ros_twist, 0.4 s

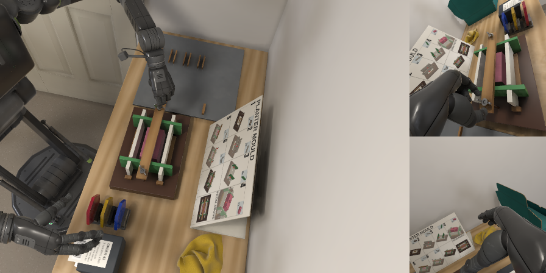R 534 -195 384, 30 82 -48, 94 -33 3, 96, tips 15 -12 123, 21 106 124, 4 106 125, -13 107 122, -28 104 102. L 424 296 157, 0 0 -100, -75 66 0, 15, tips 15 -26 124, 16 -69 125, 6 -43 73, -10 -40 65, -21 -39 59. Base. Camera 807 -282 1151, -15 47 -87, 88 46 10

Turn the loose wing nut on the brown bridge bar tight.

right_twist: {linear: {x: 0.000, y: 0.000, z: 0.000}, angular: {x: 0.00, y: 0.00, z: 0.00}}
right_gripper: {position: 0.096}
right_thumb: {thumb_x: 0.000, thumb_y: 0.000, thumb_z: 0.000}
right_index: {index_x: 0.000, index_y: 0.000, index_z: 0.000}
right_middle: {middle_x: 0.000, middle_y: 0.000, middle_z: 0.000}
right_ring: {ring_x: 0.000, ring_y: 0.000, ring_z: 0.000}
right_little: {little_x: 0.000, little_y: 0.000, little_z: 0.000}
left_twist: {linear: {x: 0.014, y: -0.006, z: -0.004}, angular: {x: 0.00, y: 0.01, z: 0.40}}
left_gripper: {position: 0.010}
left_thumb: {thumb_x: 0.000, thumb_y: -0.010, thumb_z: -0.002}
left_index: {index_x: 0.001, index_y: 0.013, index_z: -0.001}
left_middle: {middle_x: 0.000, middle_y: 0.000, middle_z: -0.004}
left_ring: {ring_x: 0.000, ring_y: 0.000, ring_z: -0.003}
left_little: {little_x: -0.001, little_y: 0.000, little_z: -0.003}
cmd_vel: {linear: {x: 0.000, y: 0.000}, angular: {z: 0.000}}
